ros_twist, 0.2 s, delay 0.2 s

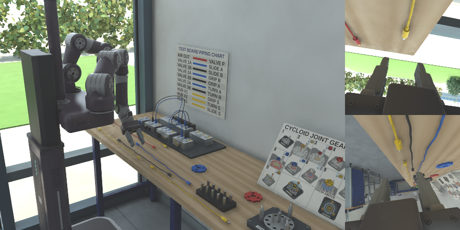R 270 -145 830, -3 -77 -64, 100 -3 0, 50. L 286 351 829, 1 69 -73, -100 2 1, 49. Base. Camera -546 -1552 1517, 56 76 -31, 81 -59 1

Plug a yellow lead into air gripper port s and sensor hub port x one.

right_twist: {linear: {x: -0.003, y: 0.001, z: -0.023}, angular: {x: 0.00, y: 0.00, z: 0.00}}
right_gripper: {position: 0.016}
left_twist: {linear: {x: 0.001, y: -0.002, z: -0.025}, angular: {x: 0.04, y: -0.01, z: 0.00}}
left_gripper: {position: 0.016}
cmd_vel: {linear: {x: 0.000, y: 0.000}, angular: {z: 0.00}}
